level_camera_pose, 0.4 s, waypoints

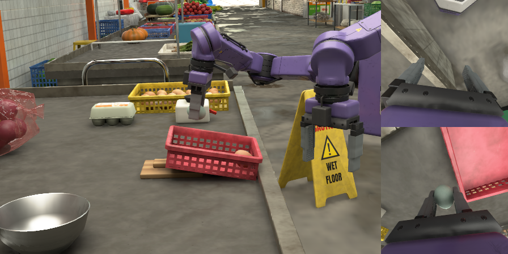R 2 331 1477, -17 99 4, -21 0 -98, 41. L 268 337 1029, 0 100 0, 69 0 -73, 94. Camera 1155, -1 24 97, 100 4 0
R500583619483599504479500402041 L567584507500600500569500427094

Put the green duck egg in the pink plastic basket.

R515578595483599502486499401038
